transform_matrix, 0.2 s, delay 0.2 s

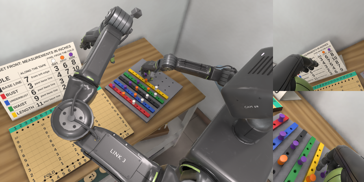R 525 -285 62, 0 0 -100, 100 -1 1, 17, tips 15 25 124, 15 69 125, 7 44 70, -10 42 61, -22 40 54. L 555 3 430, 0 0 -100, -100 0 0, 96, tips 15 12 123, 21 -106 124, 4 -106 125, -13 -107 122, -28 -104 102. Base. Camera 98 374 988, 35 -48 -81, -74 -67 7
right matrix: 0.014 1.000 0.005 0.525 1.000 -0.014 -0.003 -0.285 -0.003 0.005 -1.000 0.062; gripper: 0.017; thumb: 0.015 0.025 0.124; index: 0.015 0.069 0.125; middle: 0.007 0.044 0.070; ring: -0.010 0.042 0.061; little: -0.022 0.040 0.054
left matrix: 0.000 -1.000 -0.002 0.555 -1.000 0.000 0.002 0.003 -0.002 0.002 -1.000 0.430; gripper: 0.096; thumb: 0.015 0.012 0.123; index: 0.021 -0.106 0.124; middle: 0.004 -0.106 0.125; ring: -0.013 -0.107 0.122; little: -0.028 -0.104 0.102
base: 0.000 0.000 0.000

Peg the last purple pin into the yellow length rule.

right matrix: 0.014 1.000 0.004 0.550 1.000 -0.014 -0.003 -0.312 -0.003 0.004 -1.000 0.072; gripper: 0.014; thumb: 0.015 0.026 0.124; index: 0.016 0.067 0.126; middle: 0.006 0.044 0.074; ring: -0.010 0.040 0.066; little: -0.021 0.039 0.059
left matrix: 0.000 -1.000 -0.003 0.555 -1.000 0.000 0.003 0.003 -0.003 0.003 -1.000 0.430
